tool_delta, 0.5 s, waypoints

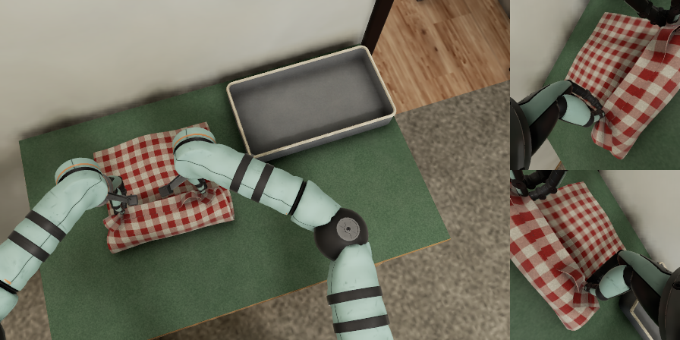R -125 966 302, 20 89 -41, -39 45 80, 0, tips 13 31 103, 14 42 105, 4 39 104. L -293 966 254, 4 89 -45, 9 -45 -89, 0, tips 15 -37 103, 18 -48 104, 3 -36 104. Camera 1041, -1 94 33, 100 1 0

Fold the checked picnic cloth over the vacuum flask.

R500501496500500500581t500458500i504546500m499549502 L499499496500500500581t498547501i500459500m500447501
